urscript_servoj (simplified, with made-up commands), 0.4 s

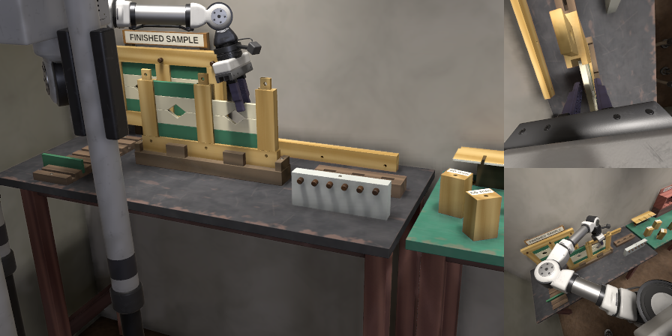R joints -50 100 91 110 74 73 31, 706 -99 193, 0 -24 -97, -100 -1 0, 24. Torso joints 671. Base. Camera -643 -821 630, 82 43 -37, 45 -89 -4
servoj([-0.8714, 1.7409, 1.5902, 1.9264, 1.2942, 1.2816, 0.5348])
rq_move(199)
set_torso([0.671])
set_base([0.000, 0.000, 0.0000])

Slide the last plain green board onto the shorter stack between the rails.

servoj([-0.9419, 1.7800, 1.5194, 1.9800, 1.2361, 1.3229, 0.5374])
rq_move(192)
